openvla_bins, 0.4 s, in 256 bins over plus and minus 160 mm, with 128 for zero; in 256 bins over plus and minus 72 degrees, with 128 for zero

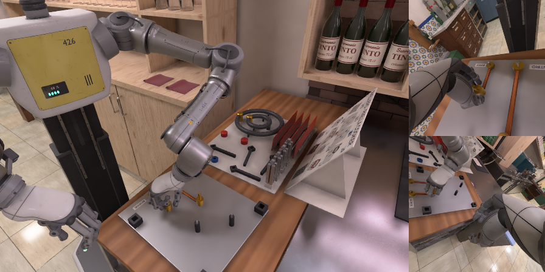R -269 204 524, 5 82 57, 100 -6 0, 38, tips 14 24 134, 25 78 135, 6 78 135, -11 78 131. L -116 217 804, 7 81 58, 99 -10 3, 27, tips 15 -29 134, 26 -72 135, 7 -72 135, -11 -43 71. Base. Camera 676, -5 -82 -58

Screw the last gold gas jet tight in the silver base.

128 128 128 128 128 128 94 128 128 128 128 128 128 128 128 128 128 128 128 127 128 128 124 70 87 67 128 128 128 128 128 128 128 128 128 128 128 128 128 128 128
